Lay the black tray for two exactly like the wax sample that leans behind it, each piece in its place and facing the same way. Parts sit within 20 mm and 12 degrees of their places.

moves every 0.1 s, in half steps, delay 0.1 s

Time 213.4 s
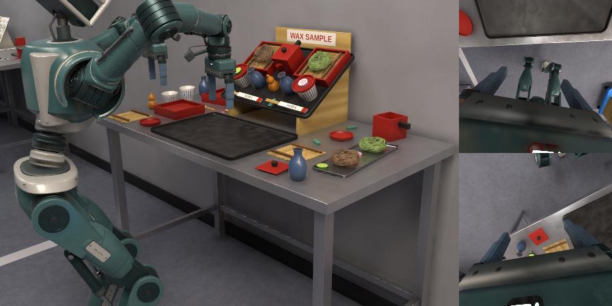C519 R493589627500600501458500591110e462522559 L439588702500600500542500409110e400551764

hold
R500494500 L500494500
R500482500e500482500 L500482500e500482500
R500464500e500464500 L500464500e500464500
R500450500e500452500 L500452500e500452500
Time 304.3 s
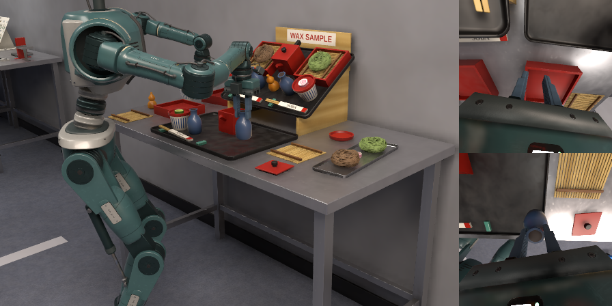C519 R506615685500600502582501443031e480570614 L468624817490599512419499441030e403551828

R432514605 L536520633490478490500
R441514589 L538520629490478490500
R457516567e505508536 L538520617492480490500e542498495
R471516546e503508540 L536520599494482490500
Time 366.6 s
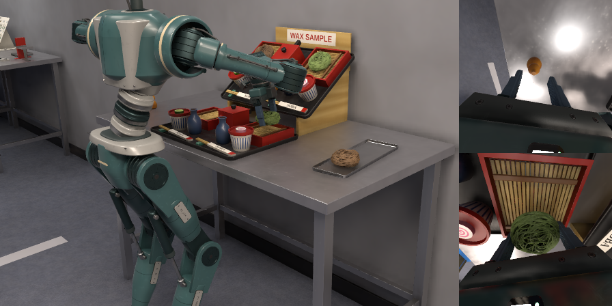C519 R532629712518598490555499583080e545575644 L408623843498600501544501410052e354553793

R482508522 L500500500
hold
hold
hold
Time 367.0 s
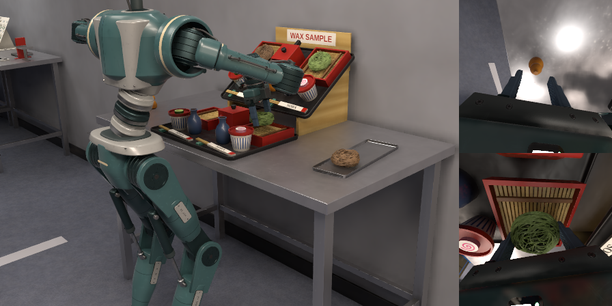C519 R528630716517598490556499583080e543577651 L408623843498600501544502410052e354553793

R502508500500502502500 L500518500498502502500
R504518498 L502538500
R504526498 L502558498
R502526500498500500500 L500564498
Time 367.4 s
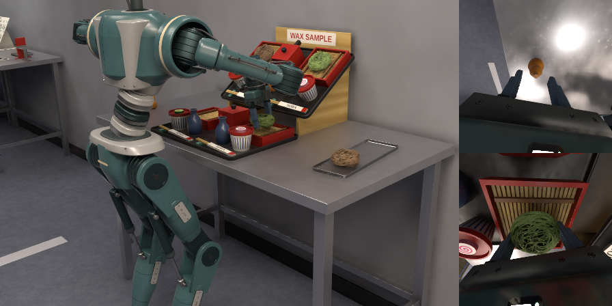C519 R529633716516598489557499582080e543578650 L408628843497600500543501410052e355554794

R498522500 L498552500
R498518500500500500516 L500530500500500500472
R500510500 L502512500
hold
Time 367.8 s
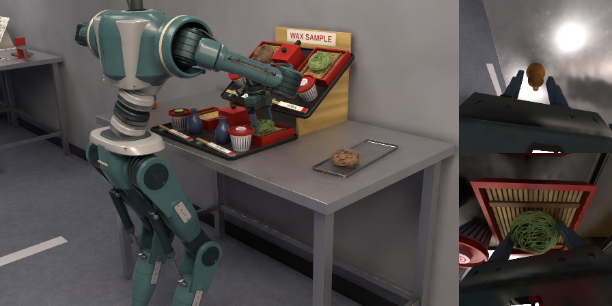C519 R529637716516598489557500582090e542580650 L408637843497600500543501410042e357556795

hold
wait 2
L498500500500500500495
hold
L500500500
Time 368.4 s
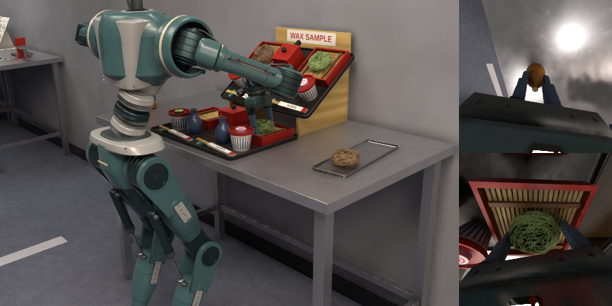C519 R529637716516598489557500582096e542580650 L408637843497600500543501410027e358556795

hold
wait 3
R500476500 L500480500
R500452500 L502464498
R500438500 L512460486
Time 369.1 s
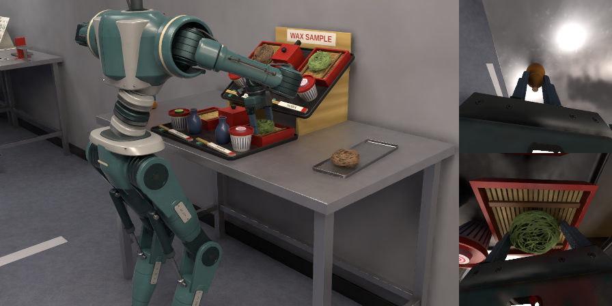C519 R529634716516598489557500582096e543578651 L408635843497600500543501410027e357555795

R502444496500500500508e512466502 L528468470500502500500
R512460484500502502500e514466484 L547472449500506500500
R525478468502506504500e509480462 L563472429498508500500
R541488449504512508500 L579472411498508500500
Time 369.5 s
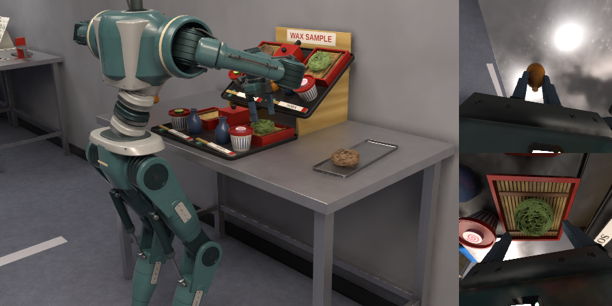C519 R530624714516598489558500582104e545572647 L415628835497600501540502409027e356555795

R555494433506514510500 L588472401500510500500e528496518
R567498419508518512500 L590474395500510500500
R575502409510520512500 L588474393498510500500
R578502405510520512500 L586476391498512500500
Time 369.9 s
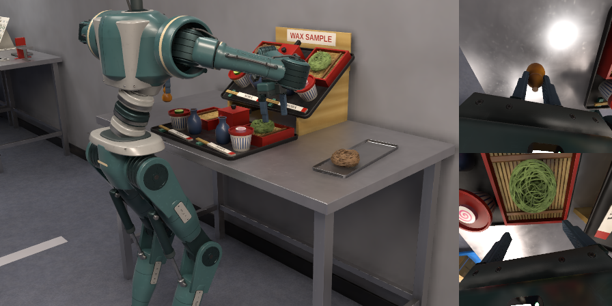C519 R540623702509599492565500576104e546570631 L431623818498600501535502406027e361554797

R580504405510520510500 L584478391498512500500
R580506405512520510500 L584480389500512498500
R578508405512520510500 L582482387500514498500e594502522
R578508405512520510500 L578482385498514500500
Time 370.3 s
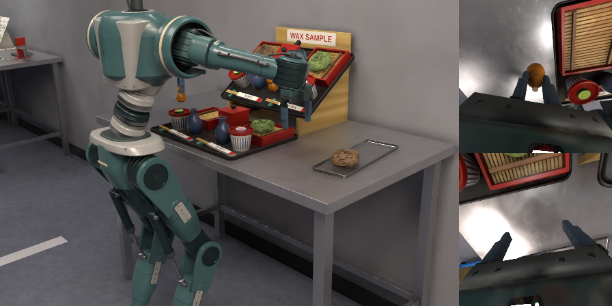C519 R559624679499600501577500564104e538563604 L452618791499600501526501404027e381557804

R580510405512520510500 L576484383498514500500
R580510405512520510500 L572488379498516500500
R578512407512520508500 L566490377500516500500
R571512417512518506500 L560490373500516500500e630504478
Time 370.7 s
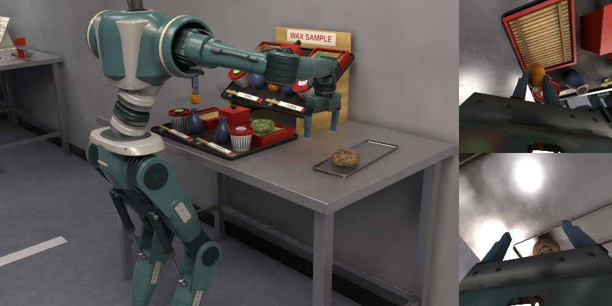C519 R574625662494599510584500554104e534559596 L466615770499600500517500401027e400558805

R561514427510516506500 L554492371500518498500e625500468
R547514447508512504500 L542504371498520500500e619508456
R531514463506508502500 L530520373498520500500e609518448
R516508482 L514546392498518500500
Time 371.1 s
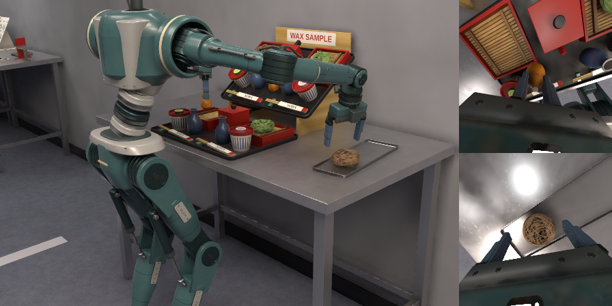C519 R587628647491598519590500544104e532558594 L477614743499600500504500400027e427559798

L503566418500516498500
L497564448498510498500
L495550468498506500500
L498526484
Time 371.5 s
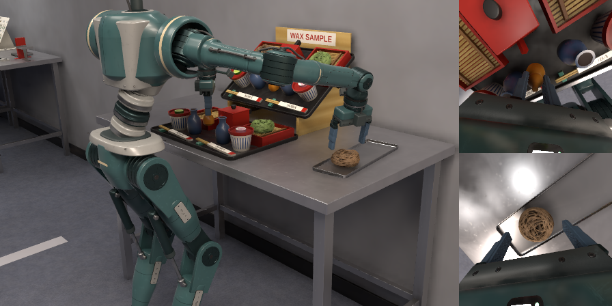C519 R589629644491598520590500543104e532558594 L479625724500600500493500400027e440566789

L498510494500502500500
L500500500
hold
R500504500
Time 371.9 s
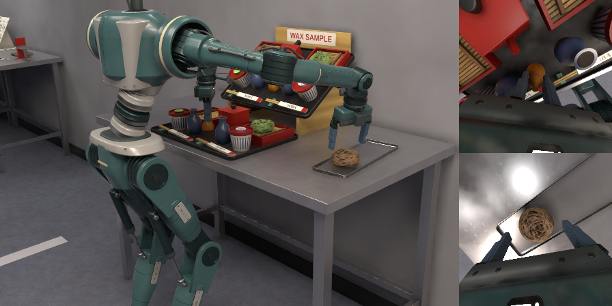C519 R589629644491598520590500543104e532558594 L479629722500600499492499400027e441569787

R498520502 L502508502
R496538502 L502518502500498498500
R496556502 L500526502
R498564500 L500526500
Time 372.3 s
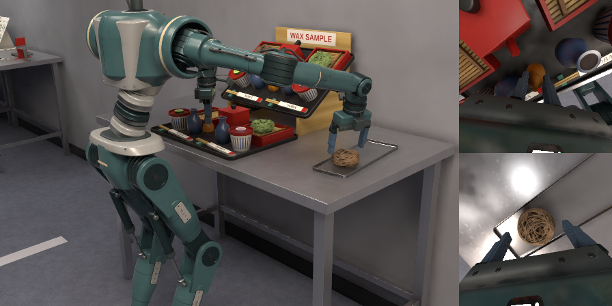C519 R588636645491598520590500543104e533560595 L479632722500600499493499400027e441570787

R500552500 L500522500
R500530500500500500475 L500518500500500500515
R500512500
R500504500
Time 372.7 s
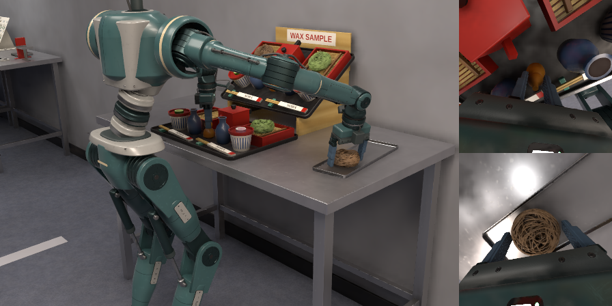C519 R588644645491598520590500543097e533563597 L479636722500600499493499400034e440572787

L500500500
hold
hold
hold
hold
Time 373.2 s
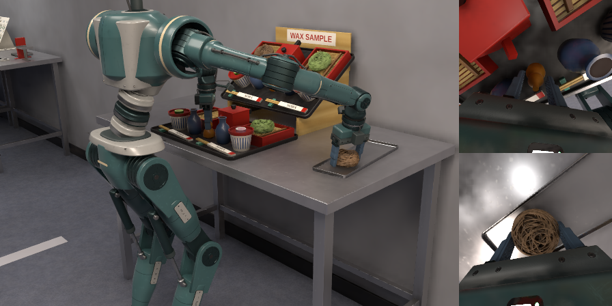C519 R588644645491598520590500543080e533563597 L479636722500600499493499400042e440572787

R500482500 L500476500
R498464502 L500452500
R488456514 L500438500
R474460530 L498442504500500500540
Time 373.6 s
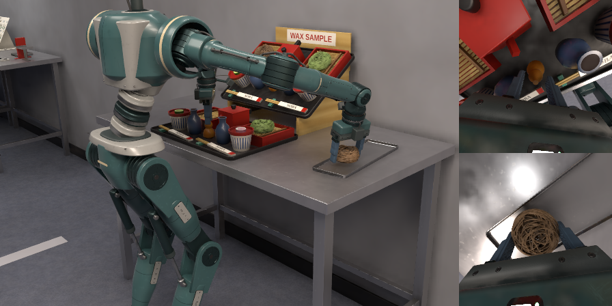C519 R588639645491598520590500543080e533562596 L479629722500600499493499400042e441570788

R455462555 L496448520500500500540
R439462573 L493456540500500500540
R423462591 L485460570500500500540e447466539
R416462599 L478462596500500500540e419462551
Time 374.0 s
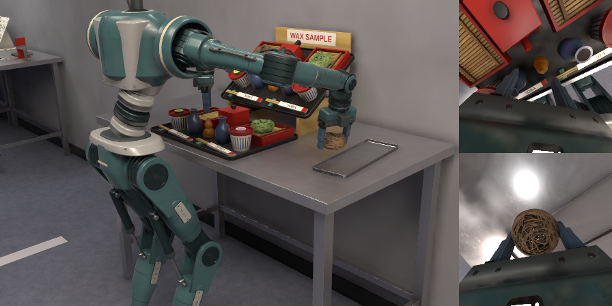C519 R575631660491598519590500543080e532559594 L477618730501600499493499400076e435562793

R412464605 L466470619500500500534
R410466605e523510534 L456478627
R412464605 L446482627
R412464603 L440484625
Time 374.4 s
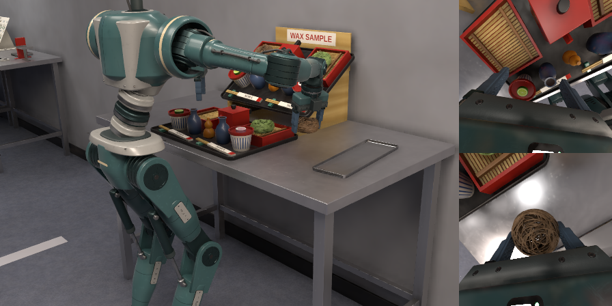C519 R557623682491598519590500543080e536561601 L469613756501600500492500400110e410557804

R412468603 L430486621
R412470605 L422488617
R412472605 L412490609
R410474605 L406492604
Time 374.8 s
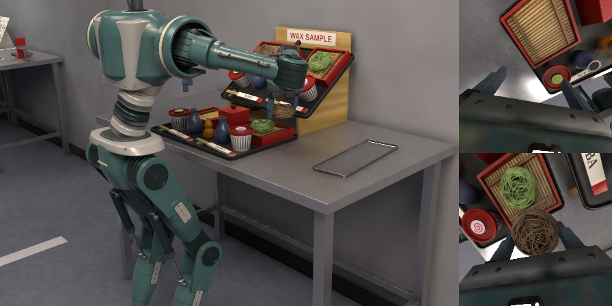C519 R538617704491598519590500543080e543567618 L452610781500600500492500400110e380555804

R410474605e522516618 L400492598
R410476605e514510626 L395492592
R410476605 L397494578
R410478605502498500500 L409496561
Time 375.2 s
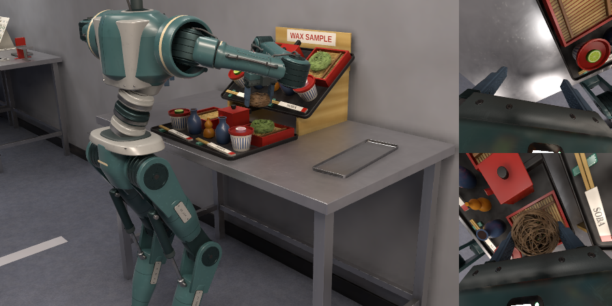C519 R519612726490598519590500543080e546570644 L430608800499600500492500400110e356552794

R410486605 L431496545
R410498605 L450496531
R410504605 L474498514
R410510605
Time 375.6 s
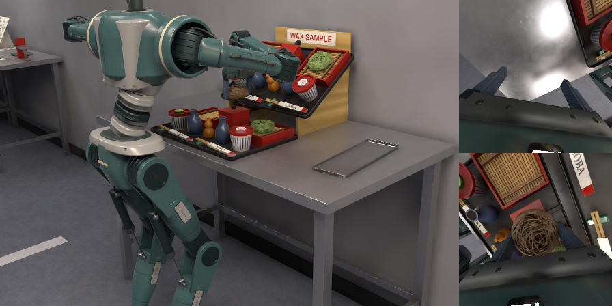C519 R500611748490598519590500544080e540572671 L419608807499600500492500400110e347550788

R414524603 L500500500
R418540597
R433560581
R451570561
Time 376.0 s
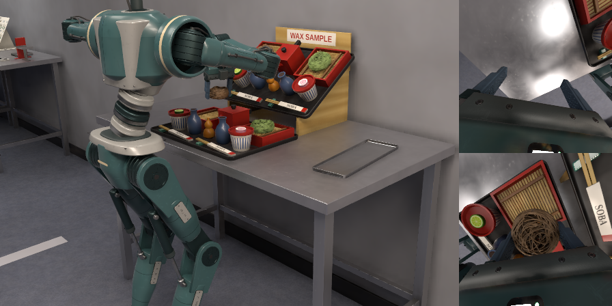C519 R483619768490598519590501544080e525574692 L419608807499600501492500400110e347550788

R471566538
R482550524
R494528512
R500510504500502500500
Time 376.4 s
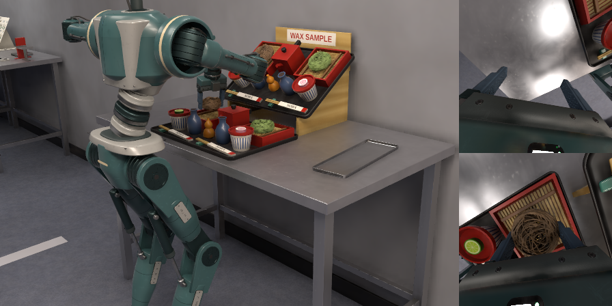C519 R478629774490598519590501543080e519578696 L419608807499600501492500400110e347550788

hold
hold
R500520498
R500540498
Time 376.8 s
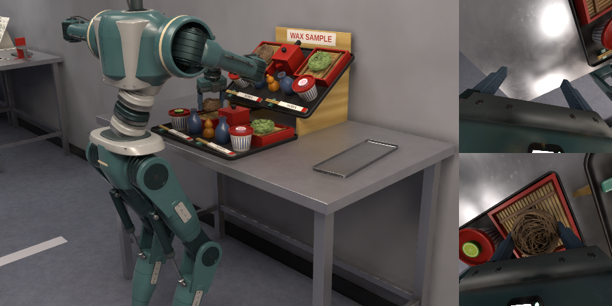C519 R479631774490598519590501543080e518579696 L419608807499600501492500400110e347550788

R500540498
R500526500500498500516
hold
R500504500
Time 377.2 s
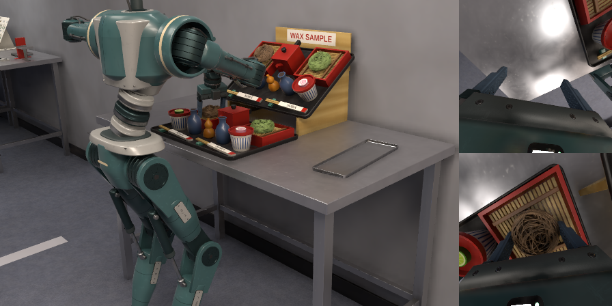C519 R479637774490598519590501543090e518581696 L419608807499600501492500400110e347550788

hold
hold
hold
R500476500
R500452500
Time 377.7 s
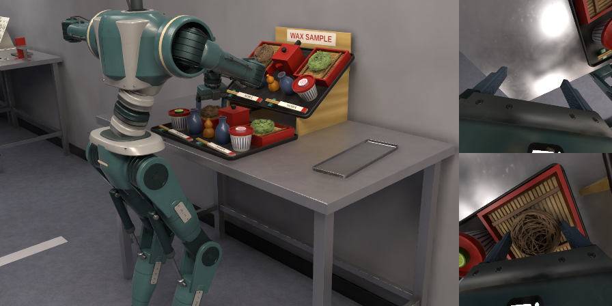C519 R478637774490598519590501543096e517581696 L419608807499600501492500400110e347550788

R500440500
R502442496500500500514
R508442486498500500500
R521444468496500498500
